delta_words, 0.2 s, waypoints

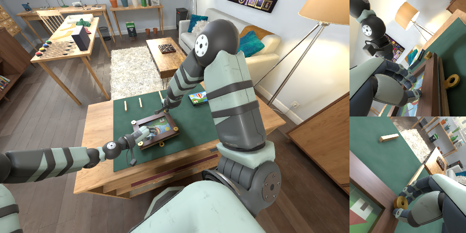R -51 543 462, 0 100 0, -36 0 93, 17, tips 13 23 104, 21 54 106, 5 52 105, -9 36 47. L -111 537 293, 40 83 40, -59 56 -58, 12, tips 14 -27 105, 20 -52 105, 5 -52 105, -8 -34 56. Base. Head -34 52. Camera 600, 0 79 61, 100 0 0

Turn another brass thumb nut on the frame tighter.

R right 5 up 2 away 1 cw 1 close 14t502520493i498485495m500493497r500500500 L right 2 down 6 away 2 cw 2 open 4t499503501i500500500m500500500r500500500 B500500500
